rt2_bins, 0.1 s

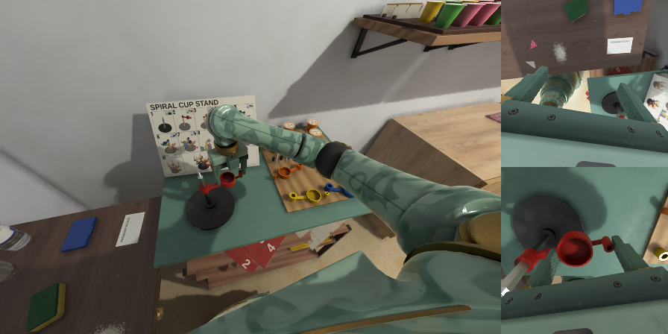R 482 -94 133, -1 0 -100, 12 -99 0, 83. L 361 387 346, 0 0 -100, 89 -45 0, 110. Base. Camera 124 -28 577, 62 -24 -75, -36 -93 0

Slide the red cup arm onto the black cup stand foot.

0 128 128 114 128 128 128 76 128 128 128 128 128 128 0 128 128 128
